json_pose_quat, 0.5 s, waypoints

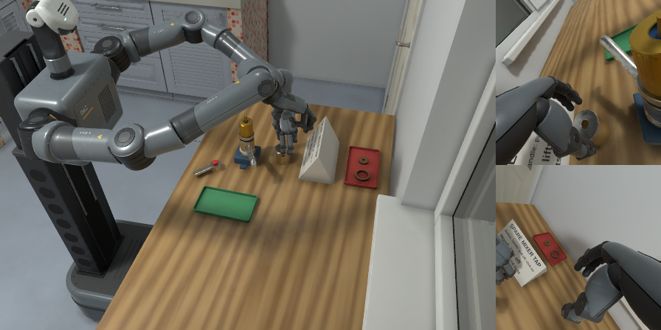R 723 15 292, 2 -3 -100, 94 34 1, 60, tips 17 8 123, 27 85 124, 6 85 125, -13 40 67. L 674 181 76, 0 -1 -100, -41 91 0, 66, tips 17 -5 124, 27 -89 125, 6 -88 125, -13 -40 66. Base. Camera 840 -940 1077, -18 69 -70, 98 22 -4
{"right": {"position": [0.723, 0.015, 0.292], "rotation": [0.018, 0.575, 0.818, -0.005], "gripper": 0.060, "thumb": [0.017, 0.008, 0.123], "index": [0.027, 0.085, 0.124], "middle": [0.006, 0.085, 0.125], "ring": [-0.013, 0.040, 0.067]}, "left": {"position": [0.674, 0.181, 0.076], "rotation": [0.001, 0.211, -0.977, 0.002], "gripper": 0.066, "thumb": [0.017, -0.005, 0.124], "index": [0.027, -0.089, 0.125], "middle": [0.006, -0.088, 0.125], "ring": [-0.013, -0.040, 0.066]}, "base": [0.000, 0.000, 0.000]}

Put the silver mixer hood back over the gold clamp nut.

{"right": {"position": [0.724, 0.015, 0.292], "middle": [0.006, 0.085, 0.124]}, "left": {"position": [0.674, 0.181, 0.045], "rotation": [0.001, 0.211, -0.978, 0.003], "gripper": 0.051, "thumb": [0.017, -0.014, 0.124], "index": [0.027, -0.081, 0.125], "middle": [0.006, -0.078, 0.125]}}
